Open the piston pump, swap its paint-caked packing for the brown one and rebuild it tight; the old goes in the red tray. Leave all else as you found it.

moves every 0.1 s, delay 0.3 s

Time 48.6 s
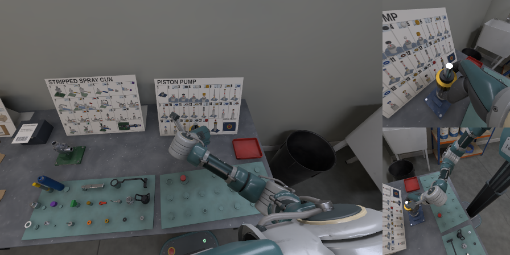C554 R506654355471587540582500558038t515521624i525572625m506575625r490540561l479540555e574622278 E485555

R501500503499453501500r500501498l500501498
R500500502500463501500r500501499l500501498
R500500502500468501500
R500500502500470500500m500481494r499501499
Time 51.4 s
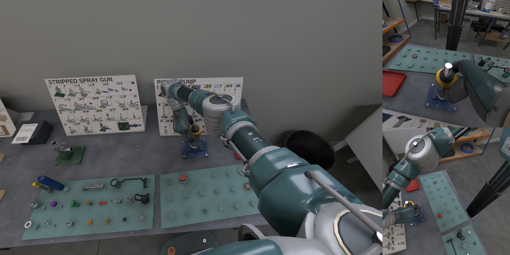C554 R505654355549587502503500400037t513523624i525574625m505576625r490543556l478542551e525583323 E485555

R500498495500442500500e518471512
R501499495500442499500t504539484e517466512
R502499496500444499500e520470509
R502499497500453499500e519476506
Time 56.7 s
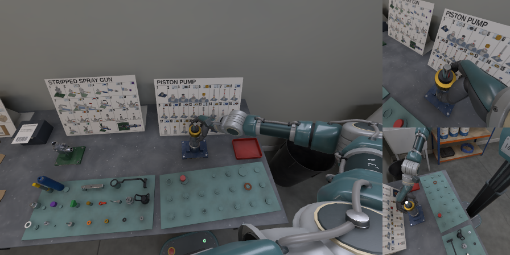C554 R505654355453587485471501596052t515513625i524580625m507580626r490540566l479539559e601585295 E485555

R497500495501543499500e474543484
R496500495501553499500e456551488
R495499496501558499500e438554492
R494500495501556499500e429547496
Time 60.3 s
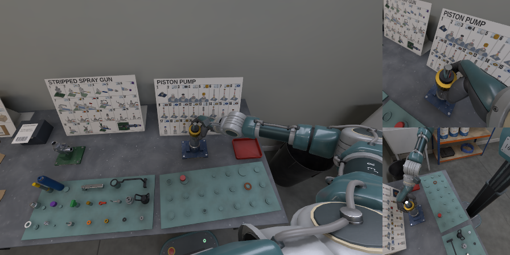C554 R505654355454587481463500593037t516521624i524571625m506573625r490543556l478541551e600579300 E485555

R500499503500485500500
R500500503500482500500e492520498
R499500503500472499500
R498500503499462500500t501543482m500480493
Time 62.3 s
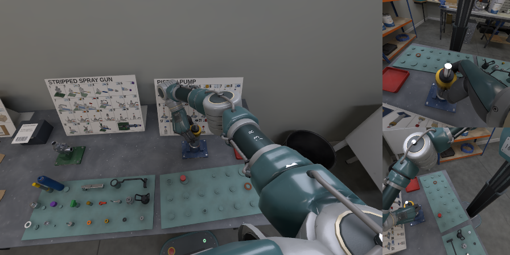C554 R505654355548587509519500402037t515522624i524573625m507575625r490543556l478541551e527579325 E485555

R502499495500442500500t503540484m498477492e523479508
R502499496500445499500e522476507
R502499496500454499500
R501499497499467499500
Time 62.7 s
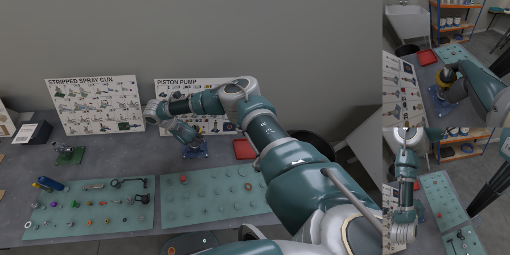C554 R505654354524587544586501450037t514522624i524573625m507575625r490543556l478541551e538571328 E485555

R500499497499482500500
R499499497500494500500
hold
hold
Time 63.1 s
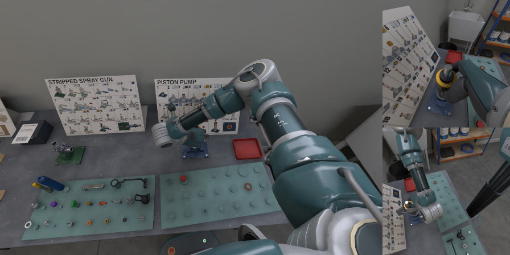C554 R505654354497587549600500507037t514522624i524573625m506574625r490543556l478541551e545564330 E485555

Rt502530490i498485496m500483495
Rt500509498i499495499m500495499
Rt500499500i500501500m500501500
Rt500499500i500501500m500501500
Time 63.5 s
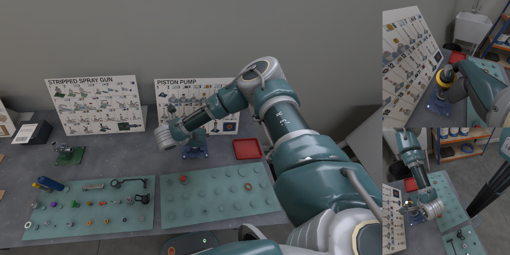C554 R506654354495587549600500509037t514522624i524573625m506575625r490543556l478541551e545564330 E485555

Rt500499500i500502500m500502500
Rt499499500i500502500m500502500
Rt500493500i500506500m500506500r500499502l500499502
Rt500492500i500508500m500506500r500498504l500499503
Rt501495500i500505500m500503500r501497505
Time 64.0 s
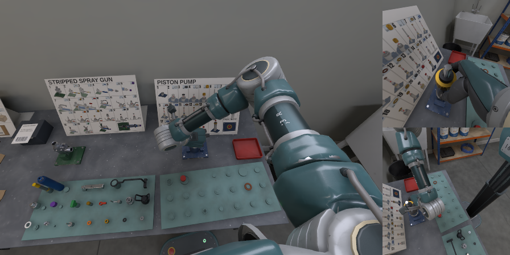C554 R505654354495587549600500509043t515519624i524576625m506577626r490543556l478541551e545564330 E485555

Rt501499500i499500500m500499500r500499506l501499505
R499499499500503500500t500501500i500497500
R498499499501514500500m500498500r500500504l500500503
R497500500501527500500t500501500l500500502
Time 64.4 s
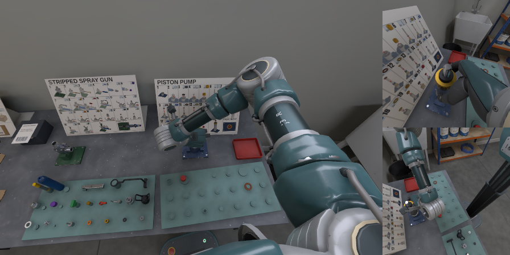C554 R505654354495587549600500509056t515512624i524583625m506582626r490540560l478540554e545564330 E485555

R495500501500542500500r500500502
R495500501500552499500
R495500501500556499500l501500501
R497499502500557500500
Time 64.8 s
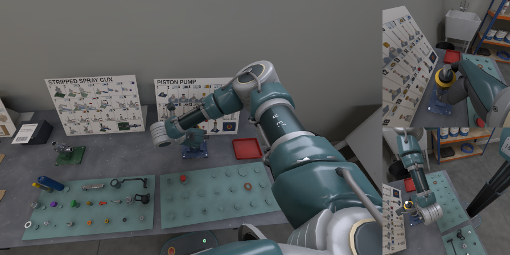C554 R505654354509587549598501481052t515513624i524580625m506580626r490540565l478540558e539570329 E485555

R498499503501557500500e475516491
R499500504501557499500
R499500504501557500500
R501500504501557500500
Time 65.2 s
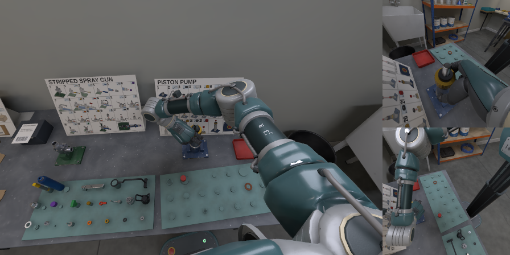C554 R505654354543587525551500414052t515513624i524580625m506580626r490540566l479539559e529579325 E485555

R503500503501555499500e483504493
R504501502501554499500e527502505
R506500503502554500500e576504512
R508498502501555500500
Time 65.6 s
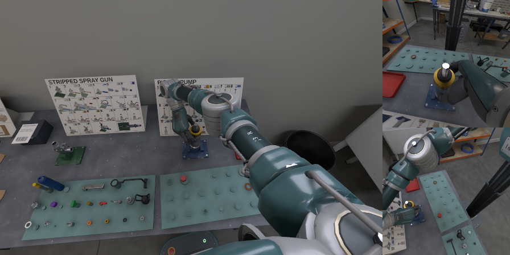C554 R504654355547587483468499405052t515513624i524580625m506580626r490540566l479539559e519583321 E485555

R508497501501556500500
R506498500502557500500
R505498499502558500500e590502468
R504498497502557500500e580495463
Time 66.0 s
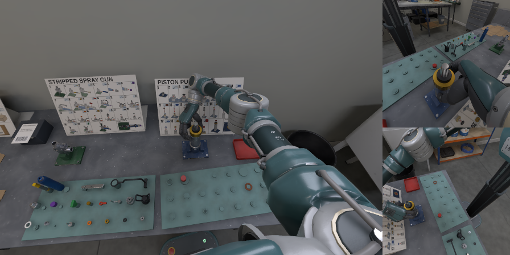C554 R505654355517586452406500467052t515513624i524580625m506580626r490540566l479539559e555585322 E485555

R504498496501551500500e562492466
R503499496501544500500e546488472
R502500496502539500500e534484480
R501499496502530501500e523484488
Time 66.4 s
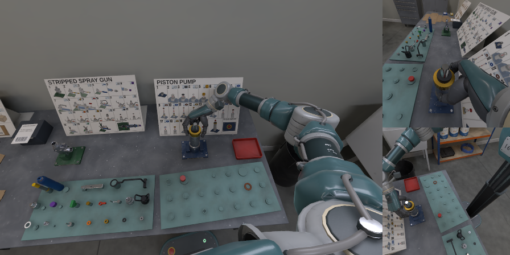C554 R505654355482587453408501539052t515513624i524580625m506580626r490540566l479539559e587584309 E485555

R500498496501521501500
R500499496500517500500
R499499496500516500500e507495495
R499498495500516500500e507507488
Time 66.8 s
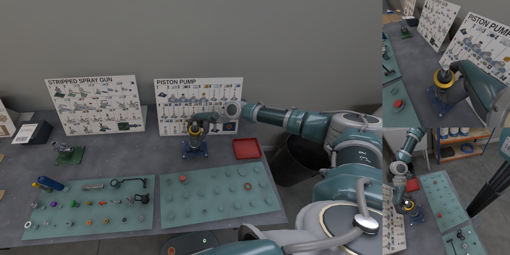C554 R505654356461587469439500579052t515513624i524580625m506580626r490540566l479539559e598577304 E485555

R498499495500516500500e507518482
R499500496500517500500e505525479
R499500496500522500500
R499500496501527499500
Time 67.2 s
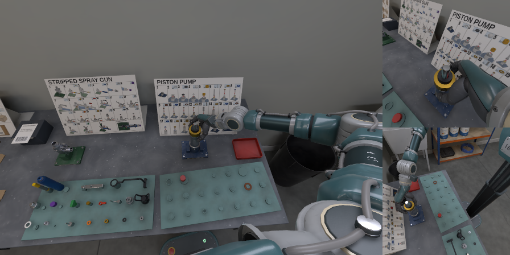C554 R505654355455587479459501591052t515513624i524580625m506580626r490540566l479539559e601580299 E485555

R499500497501530499500
R499500497501535499500
R497500496501545499500e472545484
R496499495501554500500e453552488
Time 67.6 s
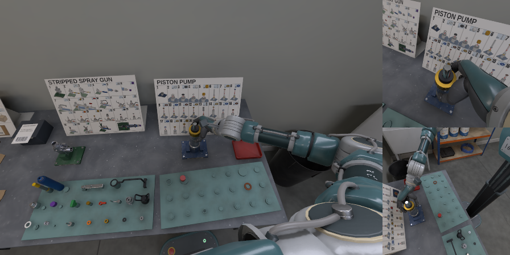C554 R505654355450587496493501600052t515513624i524580625m506580626r490540566l479539559e600593289 E485555

R495499495501557500500e436553492
R494500495501555499500e428545497
R494500495500545498500e435531501
R495499496500532498500e452517503
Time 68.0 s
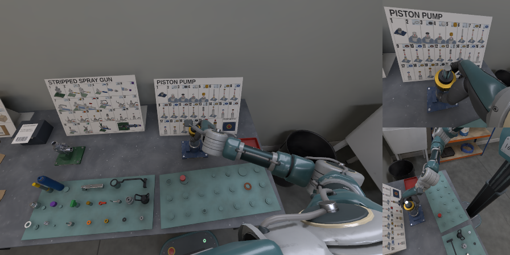C554 R506653355462586533567501575052t515513624i524580625m506580626r490540566l479539559e582614284 E485555

R497500497500516499500
R498500499
hold
hold
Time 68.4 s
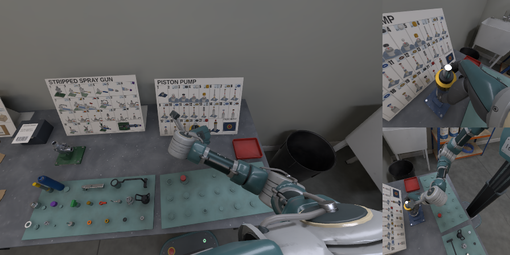C554 R506653354482587547594500535052t515513624i524580625m506580626r490540566l479539559e563623284 E485555

Rt500504500i500496500m500496500
Rt500505500i500495500m500495500
Ri500495500m500495500
Rt500504500i500495500m500494500
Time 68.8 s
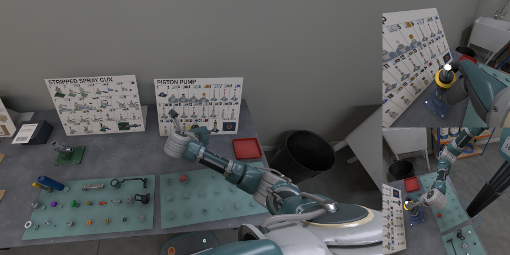C554 R505654354483587547594500534052t515514624i524580625m506580626r490540566l479539559e562623284 E485555

Rt500504500i500495500m500500499
Rt500502500i499499500m500498499
Rt501520496i499491498m500490497r500500498l500500499
Rt503535489i498483496m500481494r500500497l500500497
